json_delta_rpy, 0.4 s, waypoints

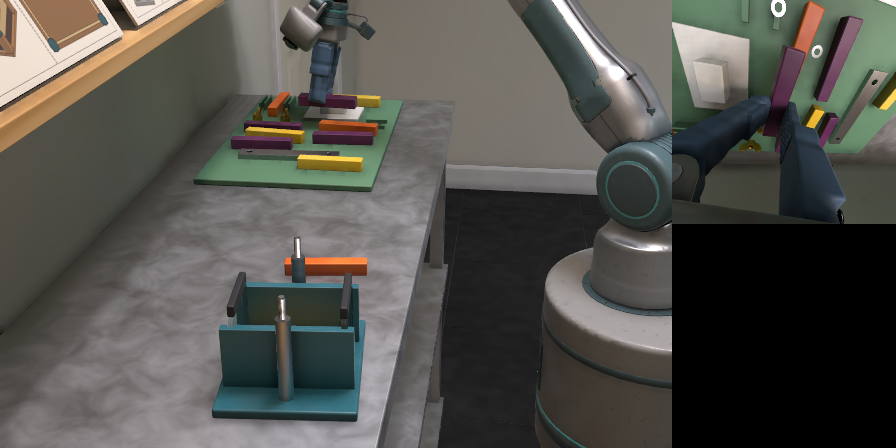R 670 -197 79, 9 18 -98, -20 97 16, 18. Base. Camera -118 1296 574, 41 -81 -41, -90 -44 -2

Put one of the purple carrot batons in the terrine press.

{"arm": {"position": {"x": -75.3, "y": 132.1, "z": 61.4}, "rotation": {"roll": -1.2, "pitch": -0.2, "yaw": 4.9}, "grip": 0.12}}
